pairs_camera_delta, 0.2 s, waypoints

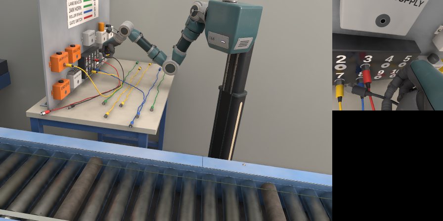R -350 -303 1722, -23 94 26, -73 -34 59, 0, tips 18 37 107, 19 52 108, 7 43 65, -10 40 58, -21 41 52. Base. Camera 1486, 9 -90 -43

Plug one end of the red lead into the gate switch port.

position x=+8 y=-14 z=-4 thumb thumb_x=+0 thumb_y=+6 thumb_z=-3 index index_x=+1 index_y=-5 index_z=-3 middle middle_x=+0 middle_y=+1 middle_z=-2 ring ring_x=+0 ring_y=+0 ring_z=-1 little little_x=+0 little_y=+0 little_z=-1 | base forward=+0 left=+0 turn_left=+0.0
